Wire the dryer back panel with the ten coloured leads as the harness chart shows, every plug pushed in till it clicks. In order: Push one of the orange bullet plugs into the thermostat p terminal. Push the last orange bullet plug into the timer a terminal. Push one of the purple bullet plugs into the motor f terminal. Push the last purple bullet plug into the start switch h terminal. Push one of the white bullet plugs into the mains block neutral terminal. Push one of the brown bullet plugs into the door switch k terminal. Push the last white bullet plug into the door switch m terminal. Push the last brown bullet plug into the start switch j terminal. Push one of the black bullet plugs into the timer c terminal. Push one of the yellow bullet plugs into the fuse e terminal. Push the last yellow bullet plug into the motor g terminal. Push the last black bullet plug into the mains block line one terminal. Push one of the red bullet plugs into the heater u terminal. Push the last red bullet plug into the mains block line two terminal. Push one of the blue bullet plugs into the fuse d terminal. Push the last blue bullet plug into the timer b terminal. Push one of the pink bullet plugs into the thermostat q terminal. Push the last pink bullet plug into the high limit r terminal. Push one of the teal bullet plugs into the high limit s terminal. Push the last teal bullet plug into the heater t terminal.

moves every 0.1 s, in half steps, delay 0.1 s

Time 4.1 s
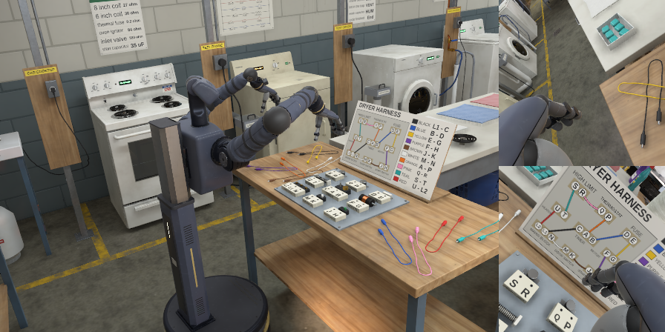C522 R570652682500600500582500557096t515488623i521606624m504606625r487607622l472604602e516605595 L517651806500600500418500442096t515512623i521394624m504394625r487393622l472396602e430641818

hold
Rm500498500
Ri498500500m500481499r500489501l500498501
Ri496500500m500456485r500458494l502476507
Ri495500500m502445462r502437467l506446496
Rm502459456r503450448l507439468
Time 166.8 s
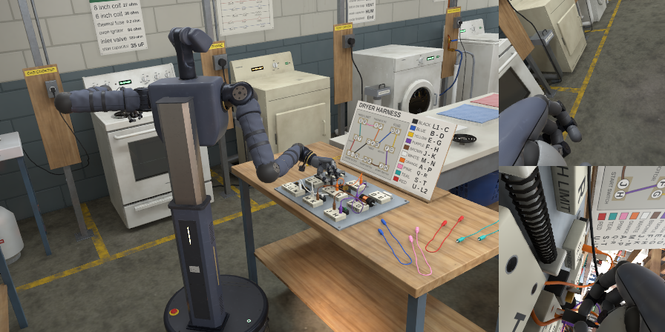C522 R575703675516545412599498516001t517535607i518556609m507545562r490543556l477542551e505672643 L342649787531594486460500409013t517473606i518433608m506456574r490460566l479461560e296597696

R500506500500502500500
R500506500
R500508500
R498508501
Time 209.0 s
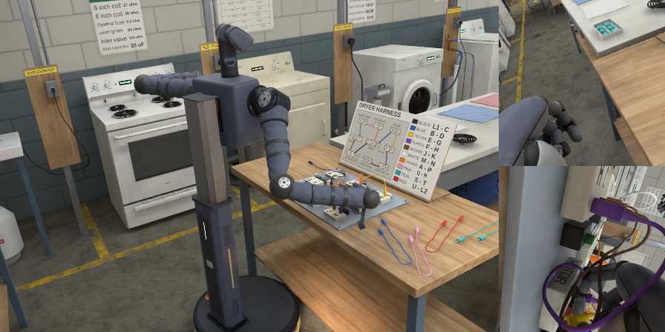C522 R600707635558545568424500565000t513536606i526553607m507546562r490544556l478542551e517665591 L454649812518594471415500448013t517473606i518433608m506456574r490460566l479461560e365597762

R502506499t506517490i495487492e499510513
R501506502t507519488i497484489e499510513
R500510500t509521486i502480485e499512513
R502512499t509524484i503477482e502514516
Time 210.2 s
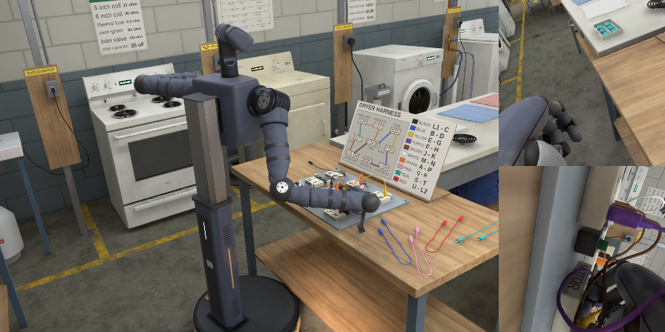C522 R600710635558545568424500565000t505538604i520552608m507546562r490543556l478542551e517671599 L454649812518594471415500448013t517473606i518433608m506456574r490460566l479461560e365597762

hold
R501504502
R501496502t516523486i505479483
R503488500
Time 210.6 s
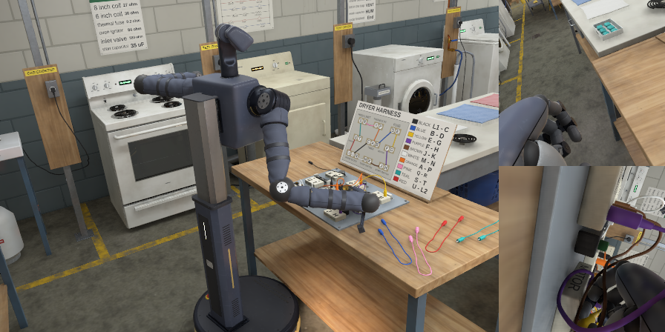C522 R600710635558545568424500565000t505538604i520551608m507546562r490543556l478542551e517671599 L454649811518594471415500448013t517473606i518433608m506456574r490460566l479461560e365597762

R503480500t515522487i504481484
R500476500t515518491i504484488m500500499r500501499l500500499
R498476501t514514494i503488491r500501498
R500478500t514512496i502489493
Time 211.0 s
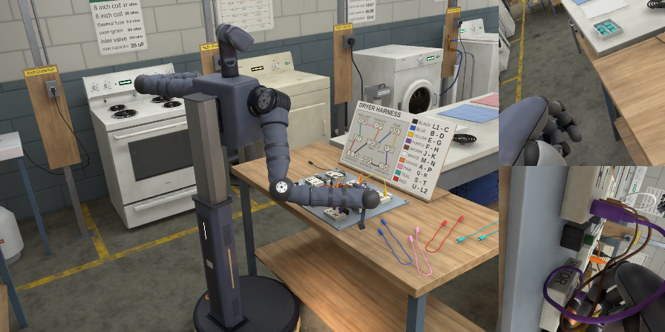C522 R600705635558545568424500565000t505537605i519551609m507546562r490544555l478542550e516671598 L454649811518594471415500448013t517473606i518433608m506456574r490460566l479461560e365597762

R502482499
R500486500t512514494i503488491m500500501r499500501l500500501
R500492500
hold
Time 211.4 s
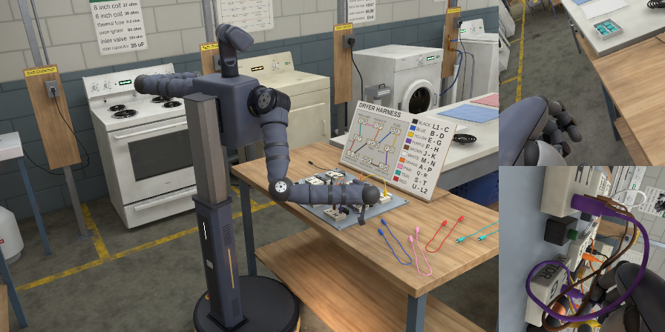C522 R600702635558545568424500565000t512535607i518554610m507546562r490544556l478542550e516670597 L454649811518594471415500448013t517473606i518433608m506456574r490460566l479461560e365597762

hold
hold
R502490503500510500500
R503484508500518500500
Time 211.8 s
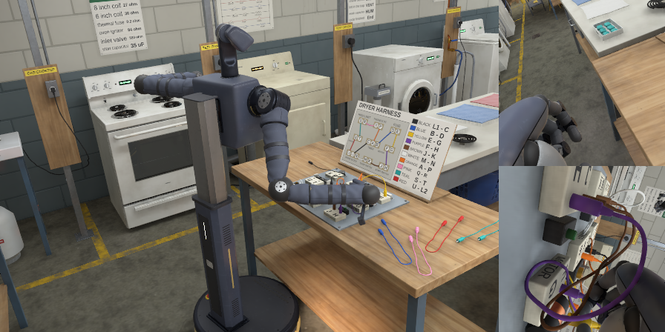C522 R600701635560545566426500567000t513535607i518554610m507546562r489544556l478542551e515671598 L454649811518594471415500448013t517473606i518433608m506456574r490460566l479461560e365597762

R501488504500514500500
hold
hold
hold
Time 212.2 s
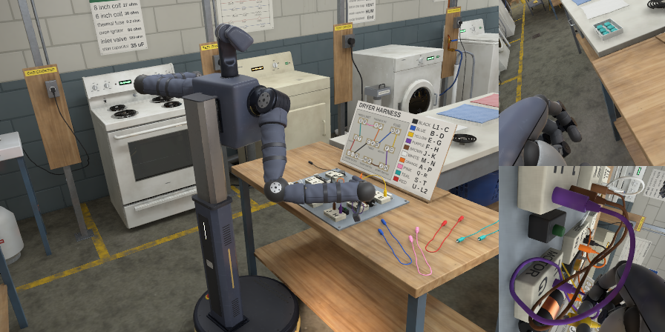C522 R600700636564545562430500572000t513535607i518554610m507546562r489544556l478542551e512671598 L454649812518594471415500448013t517473606i518433608m506456574r490460566l479461560e365597762

hold
hold
R500472503
R501446502
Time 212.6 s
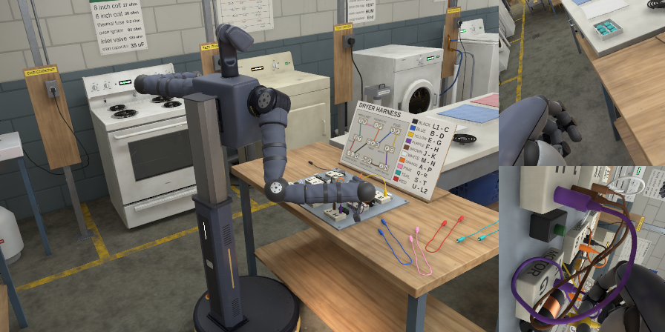C522 R601698636564545562430500572000t513535607i518554610m507546562r489544556l478542551e512671598 L454649811518594471415500448013t517473606i518433608m506456574r490460566l479461560e365597762

R500438500
R499442498
R499464498
R500488500
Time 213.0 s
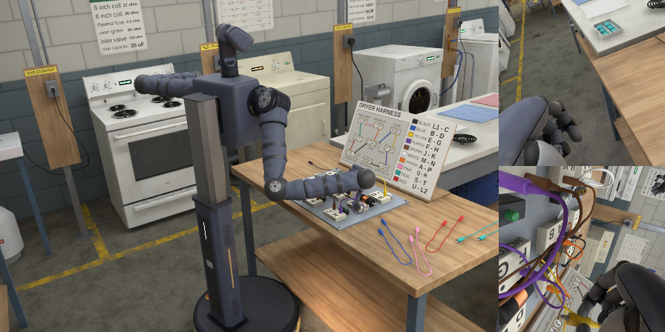C522 R601686636564545562430500572000t513535607i518554610m507546562r489544556l478542551e512669595 L454649811518594471415500448013t517473606i518433608m506456574r490460566l479461560e365597762

hold
hold
hold
hold
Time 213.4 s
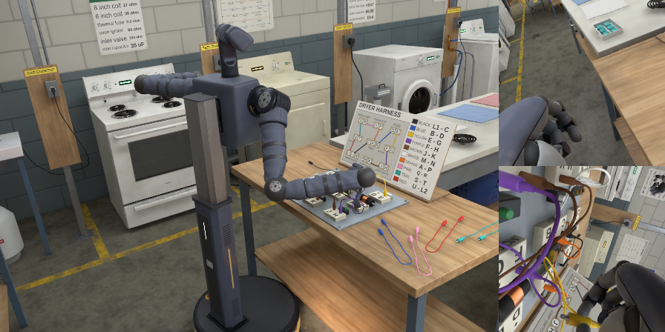C522 R601686636564545562430500572000t513535607i518554610m507546562r489544556l478542551e512669595 L454649811518594471415500448013t517473606i518433608m506456574r490460566l479461560e365597762

hold
hold
hold
hold
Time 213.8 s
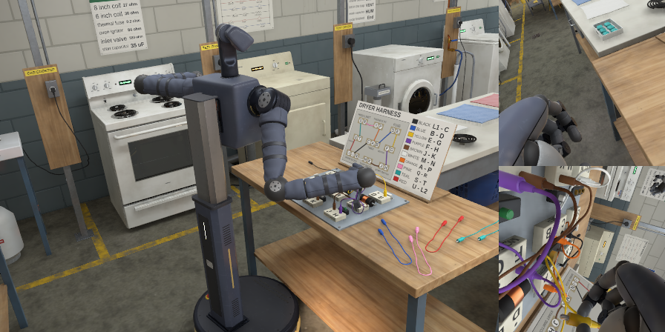C522 R601686636564545562430500572000t513535607i518554610m507546562r489544556l478542551e512669596 L454649811518594471415500448013t517473606i518433608m506456574r490460566l479461560e365597762

R497496492497500502500
R496490484491500509500
R494482467484500516500t505515493i503488491
R490478455479500522500i503488492
